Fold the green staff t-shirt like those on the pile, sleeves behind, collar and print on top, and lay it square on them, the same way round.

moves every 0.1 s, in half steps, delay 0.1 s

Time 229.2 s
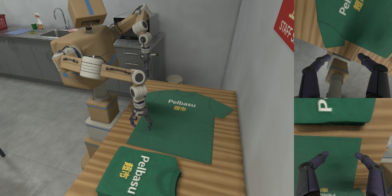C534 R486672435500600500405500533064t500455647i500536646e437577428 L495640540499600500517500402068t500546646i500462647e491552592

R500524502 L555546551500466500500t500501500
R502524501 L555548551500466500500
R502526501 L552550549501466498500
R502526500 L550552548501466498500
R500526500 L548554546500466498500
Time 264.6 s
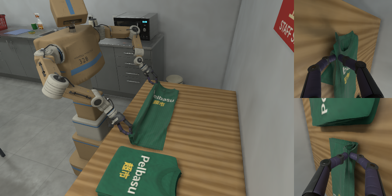C534 R470687439564574478430567524001t500506643i500524644e392597426 L514687587564574478570433477001t500494643i500476645e467598649

R481520506500500502500e487526497 L478518509
R479520505 L476518510500500502500
R479518505502500501500 L476520510
R479518507 L476518510500500502500
R477516507500500502500 L474518510
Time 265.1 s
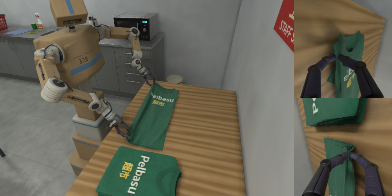C534 R466693441563575478429566525001t500506643i500524644e389602425 L508693589563575479571434476001t500494643i500476645e465602650

R477516507500500502500 L474516510500500502500e492518508
R477514507 L475514508e490520510
R477512507500500502500 L475512508e490518510
R477508507 L476510510500500502500
R479506507 L479508509
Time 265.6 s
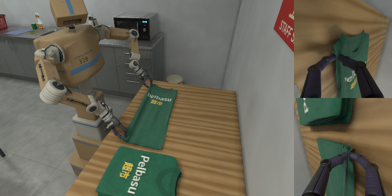C534 R460697443561576479428565525001t500506643i500524644e387605425 L502697591561576479572435476001t500494643i500476645e463606653

R481506506 L481508506
R485504506 L483506506
R490502502 L489502505
hold
hold
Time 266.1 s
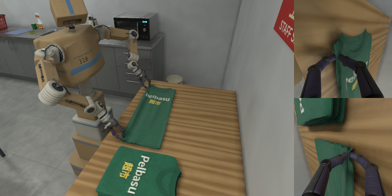C534 R457699444561576479428565525001t500506643i500524644e386606424 L499699592561577479573436476001t500494643i500476645e462608654

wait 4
R498496500500500502500t500515488i500468486 Lt500485488i500533485
Rt500494498i500482495 Lt500505498i500518495
Rt500477502i500499501 Lt500527503i500501501
R498498500t500473503i500507502 Lt500531503i500494502
Rt500470503i500512503 Lt500529502i500488503
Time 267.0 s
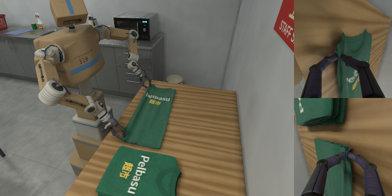C534 R457699444560577479427564525011t500491644i500519644e386606424 L499699592561577479573436476013t500511645i500481645e462608654

Rt500484502i500508502 Lt500513500i500493501
Rt500494500i500503500 Lt500503500
Rt500501500 Lt500498500
hold
hold
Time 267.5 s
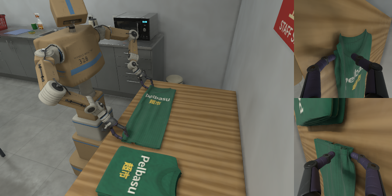C534 R457699444560577479427564525040t500471646i500529646e386606424 L499699592561577479573436476040t500529646i500472646e462608654

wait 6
R491496504 L490496502
R479496507 L481496506
R471492509 L472494511e486508520
R467490510 L468490512e483510522
R472486511 L471486509500500502500e488502519
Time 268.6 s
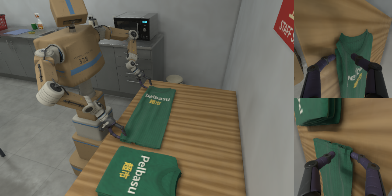C534 R453698445560577479427564525040t500471646i500529646e384605423 L495698594561577479573436476040t500529646i500472646e460608656

R476484510501500504500 L477482507503500505500
R483478506504498509500 L483478506504500509500
R487470505505498513500 L487472505503502512500
R488466503506500515500 L486466503503502514500
R490460502506500515500 L489460505505500513500
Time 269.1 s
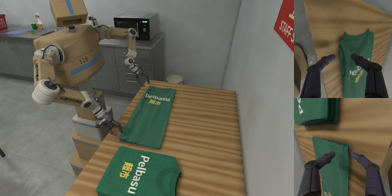C534 R448693447555581482423558526040t500472646i500529646e381602421 L490693595555581480577442474040t500529646i500472646e459606660

R492458502503500514500 L493460504507500513500
R494458501503500514500 L495460503505500513500
R499460502503500512500 L496460501505500511500
R499466502502500510500 L498464500504500509500
R498476500501500506500 L500476500504498507500
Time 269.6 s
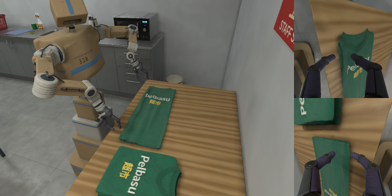C534 R447683447546587485417549528040t500472646i500529646e383594421 L488684596546587483582451471040t500529646i500472646e462598658

R498486500 L498488500
R498494500500500502500
hold
hold
hold
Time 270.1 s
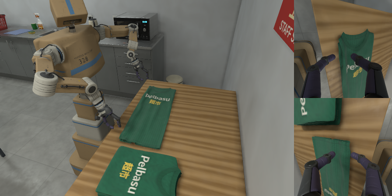C534 R446681447544589485416546528040t500472646i500529646e384591421 L488682596544589485584453471040t500529646i500472646e463595656

R498498500
hold
hold
R498498500
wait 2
R504494507499496502500t500492500i500507501 L491494490500496502500t500508500i500492500
R508492517499490504500t500487500i500512501 L483492479499490504500t500512500i500487500
R511490520497488507500t500489500 L479490470499486506500i500489500
R511490522497486507500 L473488465497486507500
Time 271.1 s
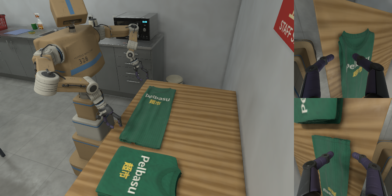C534 R447681449543589486414545525053t500464646i500534647e386591422 L486681594543589486585455474053t500536646i500466646e466595652

R515488527497482507500 L471488462498484509500e528478424
R515486531498480509500 L468488460498480509500e529464413
R517486531496480509500 L467486456500478508500e526454398
R520484532496480509500 L464484453498478511500e518452399
R518486535496478511500 L462486451498476511500e506458402
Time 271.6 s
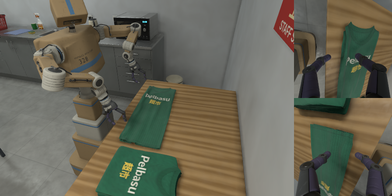C534 R452678456538592490409539510064t500459646i500540647e394588426 L479679584539592491591460489064t500541646i500460646e472588632

R521484538496476511500 L462484449499476513500e498456410
R522482540496476511500 L461482447499476513500e491460416
R522484542496476511500 L459484446497474513500e489472427
R524482540496474511500 L458484442497472513500e483470428
R524482542496474511500 L458484444497474513500e481472437
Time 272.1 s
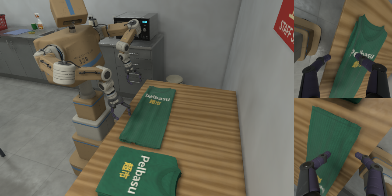C534 R457675465531595494405530489064t500459646i500540647e404584434 L469675570530595497595470510064t500541646i500460646e471578608

R522484542497474513500 L456484444497474513500
R524482542496474511500 L458482444497474513500
R524482542496474511500 L458484444497474513500
R524482542496474511500 L458484444496474511500
R522484540496476511500 L459484448496474511500e483496463
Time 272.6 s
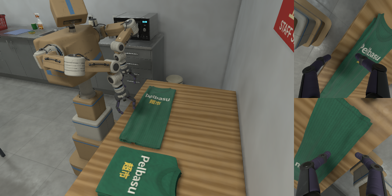C534 R464672476521598498408519466065t500459646i500540647e413580445 L459672555519598501592481533064t500541646i500460646e466574593

R519484539496476511500 L462484449496476511500e476484460
R521484536496476509500 L464484451496478511500e477486464
R518484535496478509500 L464486453496478511500e481494470
R518486535496480509500 L465488457496478511500
R517488531496482509500 L468488460496480509500
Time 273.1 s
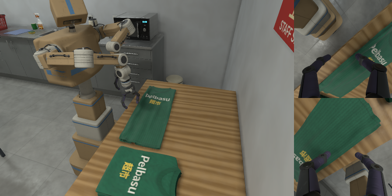C534 R470668486511599498417508445065t500459646i500540647e421577462 L448668540508600501583492555064t500541646i500460646e460572581

R515488527497482507500 L473488465498484509500
R512488526497484507500 L474488467497484507500
R509490522497486505500 L477490470497486507500
R509490521497488505500 L480492476497488507500
R505492513 L487494487
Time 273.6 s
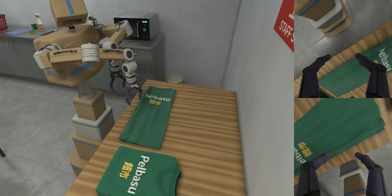C534 R474666492505600497425501434065t500459646i500540647e424577472 L442666531502600500575498566064t500541646i500460646e457573576

hold
R496498501500500500500
hold
R496498501
hold
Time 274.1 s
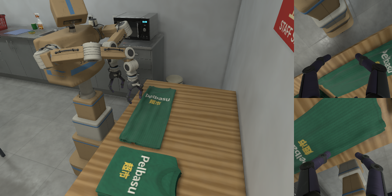C534 R475666493504600496427500432065t500459646i500540647e425577476 L440665529500600500573500568064t500541646i500460646e456573575

hold
R497496503 L499500504
hold
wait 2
B502498503
B507492513
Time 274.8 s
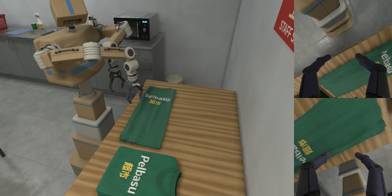C534 R475665493504600496427500432065t500459646i500540647e425577476 L440666530500600500573500568064t500541646i500460646e456574576

B514483528
L501498498 B522474543
B529467555
L499498496 B534461564
B539456572
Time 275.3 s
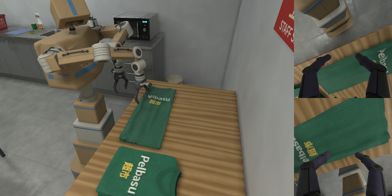C534 R489665494504600496437500422065t500459646i500540647e439577471 L450666525500600500563500578064t500541646i500460646e459574573

R496498499 B540455574
B541455575
B540456574
B535462565
B531466558
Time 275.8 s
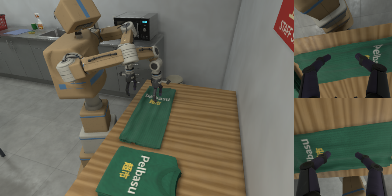C534 R514666499505600498460500409065t500459646i500540647e472577464 L469666518500600500541500591064t500541646i500460646e465574568

B524473545
B516480532
B508490515
hold
hold
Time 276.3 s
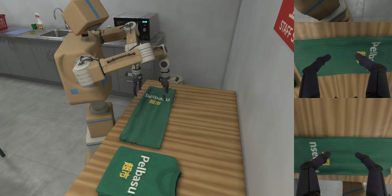C534 R526666504505600498471500404065t500459646i500540647e491577464 L478666518500600500529500596064t500541646i500460646e469574566

hold
hold
R500512498 L500510500
R496524501 L498524500
R496534501 L499534502
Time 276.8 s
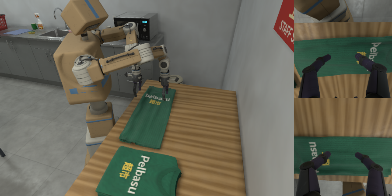C534 R525667504505600498471500404065t500459646i500540647e491578464 L478667518500600500530500596064t500541646i500460646e469574566

R496540501 L499540502
R497546503 L499546502
R497550503 L498552500
R496554501 L499554502
R496554501 L499554502
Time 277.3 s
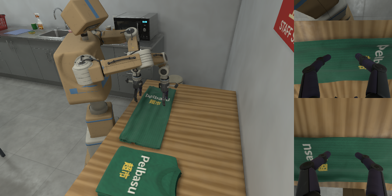C534 R525679504505600498471500404065t500459646i500540647e491586466 L478680518500600500530500596064t500541646i500460646e470583564

R496556501 L499554502
R496554501 L500552502
R496548501 L500548502500498500500
R499542502 L499544502
R498536500 L498536500e496540499
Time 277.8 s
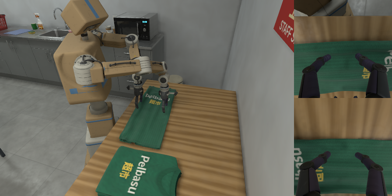C534 R525695505505600498471500404065t500459646i500540647e488598471 L478695519499600500529500596064t500541646i500460646e469595562

R496528501e485538516 L499530502e492540502
R496516499 L499516502e497526505
R496504499
hold
hold
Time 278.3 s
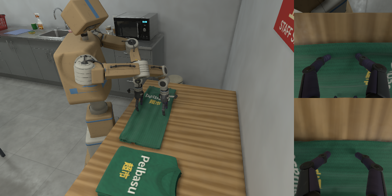C534 R525700505505600498471500404065t500459646i500540647e486603473 L479700519500600500529500596064t500541646i500460646e469600562

hold
hold
R497496497
hold
hold
R495496497
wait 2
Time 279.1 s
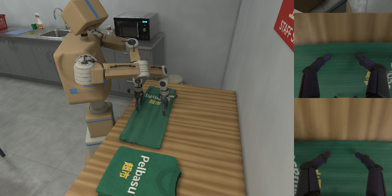C534 R526700505505600498471500404065t500459646i500540647e487603473 L479699519500600500529500596064t500541646i500460646e469600562

R494498499500498500500 L496502501
R494504499 L496508501
R493510497 L496512501
R493512497 L496512501
R493510497 L498510500500500498500
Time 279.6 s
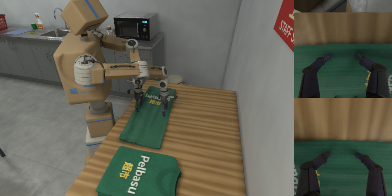C534 R525702505505600498472500404065t500459646i500540647e486604473 L478702519500600500529500596064t500541646i500460646e468601562

R494506499 L498506500
R496502499 L498504500
R496504499 L498504500
L498502500
Ri500500499 Li500499501
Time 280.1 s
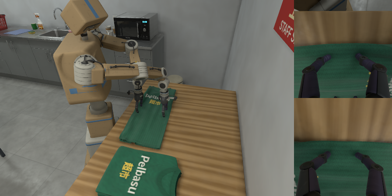C534 R525703505505600498472500404065t500459646i500541647e485606475 L478703519500600500529500596064t500541646i500460646e468603562

Lt500500501
hold
R494502499502500500500i500500501
L498504500
Ri500499501 Li500498501
hold
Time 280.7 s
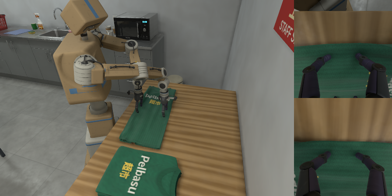C534 R525703505505600499472500404065t500459646i500541646e485606474 L478703519500600500529500596064t500541646i500460646e468603562

hold
Rt500505500i500495501 Lt500495500i500505501
L499502502i500505500
Rt500505500 Li500505500
Rt500505500i500495500 Lt500495500i500505500
Rt500505500 Lt500495500i500505500
Rt500505500i500499500 Lt500495500i500501500
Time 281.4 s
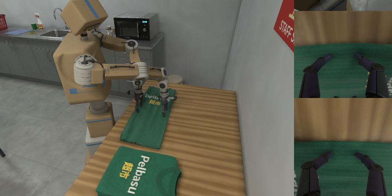C534 R525703505505600498472500404058t500464646i500540646e485606474 L478703519500600500529500596058t500537646i500463647e468603562

Rt500505500 Lt500494500
Rt500505500 Li500499500
R495504497t500505500 Lt500494499
Rt500505500i500500501 L496502499t500494499
Rt500506500
R495502497t500506500 Lt500495500
Rt500506500
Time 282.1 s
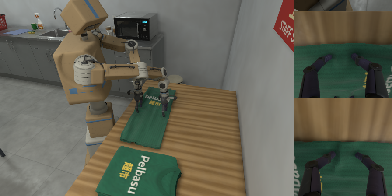C534 R525703505505600499472500404051t500472646i500540646e485606474 L478703519501600500529500596050t500529646i500463646e468603562

Rt500506500 Lt500496500
Rt500506500 Lt500495500
Rt500506500
Rt500506500 L498504500t500495500
Rt500506500 Lt500495500
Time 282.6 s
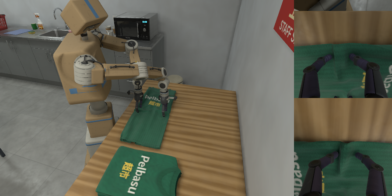C534 R525703505505600499472500404043t500481647i500541647e485606474 L478703519500600500529500596044t500523646i500462646e468603562

Rt500506500 L496502499
Rt500506500 Lt500495500
Rt500506499 Lt500495500
Rt500506499
Rt500506500 Lt500495500
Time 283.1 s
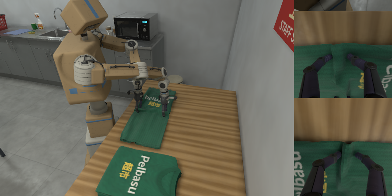C534 R525703505505600499472500404035t500489646i500541647e485606474 L478703519501600500529500596038t500517646i500463646e468603562

R495502495t500505500
Rt500505500 Lt500495500
Rt500506500 Lt500495500
Rt500505500
Rt500505497i500491499 Lt500496500
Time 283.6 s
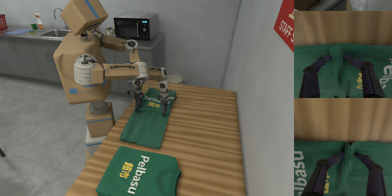C534 R525703505505600499472500404027t500496646i500540647e485606474 L478703519501600500529500596032t500511646i500463646e468603562

Rt500515491i500471494 Lt500496500
R495504497t500524484i500456485 Lt500496500
Rt500524484i500457482 Lt500496500
Rt500521486i500463483 Lt500496500
Lt500496500
